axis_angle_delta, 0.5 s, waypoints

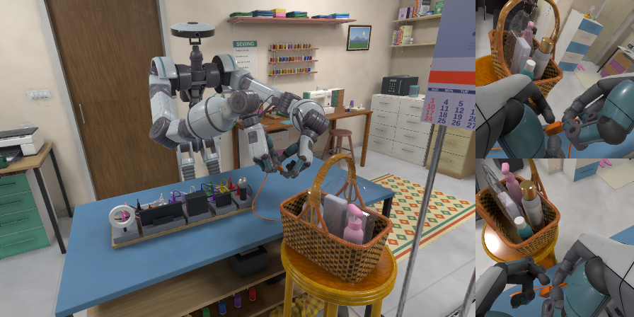R 910 -16 213, -2 59 -81, 64 -61 -46, 0, tips 24 47 133, 27 67 136, 9 56 78. L 915 -5 190, -28 -75 -60, -96 18 21, 11, tips 24 -35 133, 26 -78 135, 9 -54 85. Base. Camera 1637 -511 576, -84 40 -35, 45 89 -4

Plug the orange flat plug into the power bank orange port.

right position: 0.0 0.0 0.0; gripper: 0.0; thumb: 0.0 0.3 -0.2; index: 0.1 -0.5 -0.3; middle: 0.0 -0.1 0.3
left position: 0.3 1.5 -0.1; rotation: 0.77 -0.15 0.62 0.1; gripper: 0.9; thumb: 0.0 -0.3 0.0; index: 0.0 -0.1 0.0; middle: 0.0 0.0 0.7
base: 0.0 0.0 0.0
